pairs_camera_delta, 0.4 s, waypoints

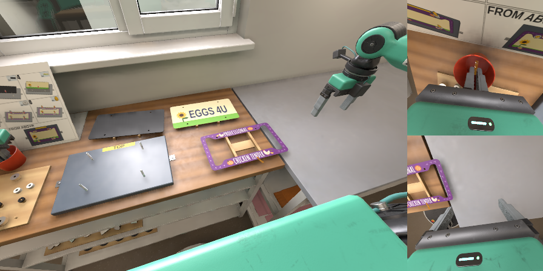R 424 -89 551, 0 67 74, 96 -21 19, 110. L -698 82 582, -15 68 71, 95 -10 30, 6. Base. Head -16 48. Camera 526, 0 -67 -75

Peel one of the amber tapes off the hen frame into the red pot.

R: position x=+0 y=+0 z=+0 rotation rx=+0.1 ry=+0.0 rz=+0.0 | L: position x=+0 y=+0 z=+0 grip=+18 | base forward=+0 left=+0 turn_left=+0.0 | head pan=-0.1 tilt=+0.0
